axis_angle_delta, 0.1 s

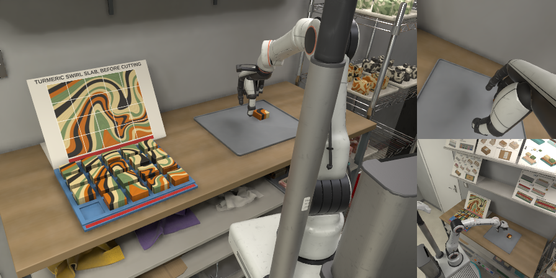R 680 -73 93, -1 2 -100, 100 -7 -1, 53, tips 21 15 176, 22 117 178, 9 62 106, -14 57 94, -31 55 84. Base. Camera -507 507 724, 80 -29 -52, -32 -95 4

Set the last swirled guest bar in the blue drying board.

position: 2.7 -5.0 -0.3; rotation: -0.08 -0.02 -1.00 12.0; gripper: 5.3; thumb: 0.0 -0.1 0.0; index: 0.0 0.1 0.0; middle: 0.0 0.0 -0.1; ring: 0.0 0.1 0.0; little: 0.1 0.0 0.0
base: 0.0 0.0 0.0
